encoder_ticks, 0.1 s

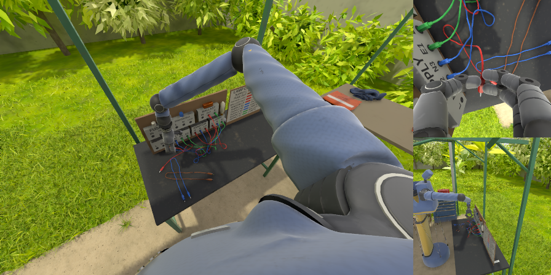R joints 93 21 -118 99 -62 -2 5, 731 -42 165, 1 2 -100, -95 31 0, 2, tips 0 -14 159, 15 9 160, -15 12 161. Torso joints 920. Base. Head -23 49. Camera 131 -36 913, 60 -26 -76, -40 -92 0
3110,2290,705,3179,1343,2029,2103,2,0,-14,159,15,9,160,-15,12,161,920,0,0,2048,1783,2603

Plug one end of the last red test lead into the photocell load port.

3123,2358,722,3205,1317,2029,2276,0,0,7,144,15,-7,149,-15,-7,149,923,0,0,2048,1784,2603
